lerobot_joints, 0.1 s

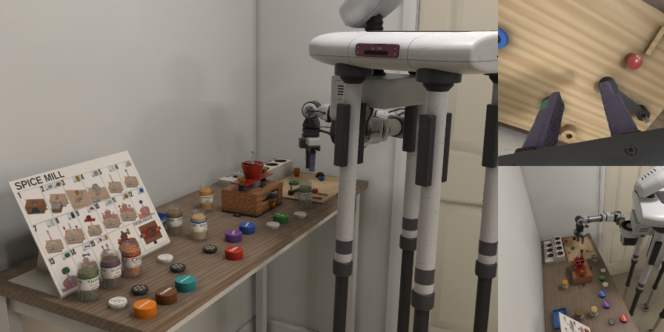R joints 87 85 -86 115 -92 95 -31, 628 -213 92, 0 1 -100, -86 50 1, 41. Torso joints 690. Base. Camera -942 1361 620, 76 -61 -23, -63 -78 0
{"j1.pos": 86.6, "j2.pos": 85.3, "j3.pos": -86.2, "j4.pos": 115.3, "j5.pos": -92.0, "j6.pos": 95.1, "j7.pos": -31.3, "grip.pos": 38, "t1.pos": 690.1, "forward.pos": 0.0, "left.pos": 0.0, "turn_left.pos": 0.0}

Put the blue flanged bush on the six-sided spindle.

{"j1.pos": 86.2, "j2.pos": 84.9, "j3.pos": -88.0, "j4.pos": 106.2, "j5.pos": -94.0, "j6.pos": 92.9, "j7.pos": -49.2, "grip.pos": 38, "t1.pos": 689.9, "forward.pos": 0.0, "left.pos": 0.0, "turn_left.pos": 0.0}
